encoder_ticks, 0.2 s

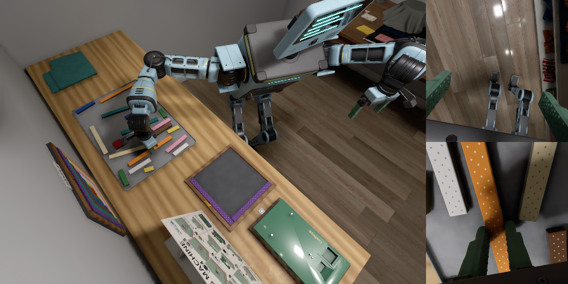R joints 113 114 -88 98 94 -82 48, 258 -681 26, 1 1 -100, -90 -43 -1, 21. L joints 157 37 -92 95 -61 105 -118, 479 182 295, 0 0 -100, 0 -100 0, 110. Torso joints 318. Base. Camera 849 -564 948, -51 17 -85, 28 96 3
3334,3347,1050,3163,3112,1112,2595,21,3829,2467,1000,3128,1354,3245,701,110,318,0,0,2048

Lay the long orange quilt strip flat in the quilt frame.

3339,3349,1086,3182,3115,1071,2595,13,3828,2467,1000,3128,1354,3245,701,110,319,0,0,2048
